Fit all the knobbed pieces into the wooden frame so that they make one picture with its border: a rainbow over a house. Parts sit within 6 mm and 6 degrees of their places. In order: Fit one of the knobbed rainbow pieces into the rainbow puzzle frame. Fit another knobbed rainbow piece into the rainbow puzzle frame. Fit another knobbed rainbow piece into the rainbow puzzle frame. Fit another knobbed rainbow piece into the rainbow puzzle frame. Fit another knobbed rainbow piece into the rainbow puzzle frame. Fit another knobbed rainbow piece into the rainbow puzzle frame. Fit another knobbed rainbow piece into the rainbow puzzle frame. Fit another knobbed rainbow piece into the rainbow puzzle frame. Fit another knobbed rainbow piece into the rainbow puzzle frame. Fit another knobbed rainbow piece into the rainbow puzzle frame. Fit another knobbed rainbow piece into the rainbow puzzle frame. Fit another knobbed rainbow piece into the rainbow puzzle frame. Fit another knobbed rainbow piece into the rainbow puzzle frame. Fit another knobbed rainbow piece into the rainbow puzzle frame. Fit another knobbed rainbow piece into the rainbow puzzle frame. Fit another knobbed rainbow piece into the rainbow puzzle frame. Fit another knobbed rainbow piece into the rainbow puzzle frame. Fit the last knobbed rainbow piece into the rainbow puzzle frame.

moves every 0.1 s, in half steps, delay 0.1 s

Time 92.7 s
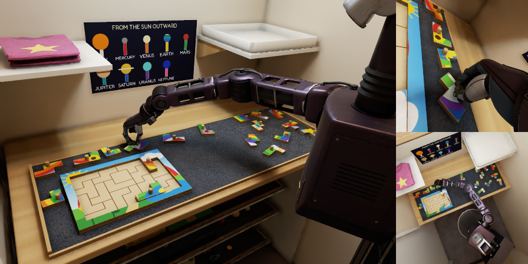C530 R452635463500600500402500519006t513530605i520548605m506549605r492534552l482534547e539573454

R509452475500488500500
R515468450500472500500
R522486425500458500500
R529498406500448500500
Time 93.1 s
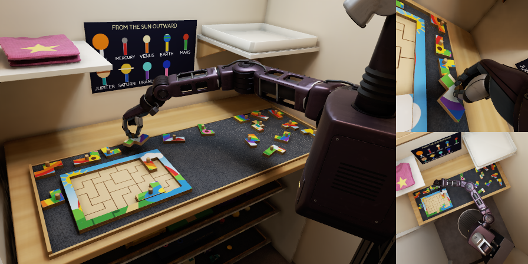C530 R454628456500600500400500506006t513530605i520548605m506549605r492534552l482534547e543569457

R531498398500444500500
R531498394500440500500
R532498392500440500500e500504500
R534500392498440500500e493506495
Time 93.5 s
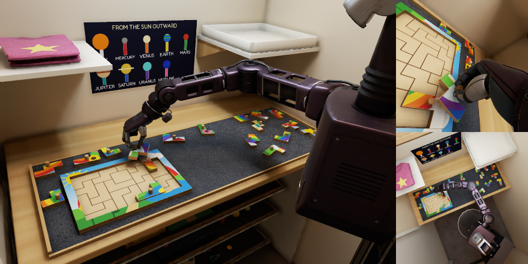C530 R460627433499600501407500462006t513530605i520548605m506549605r492534552l482534547e545570458

R531500394498442498500
R527502407500448500500
R522510425500458500500
R514518454500474500500
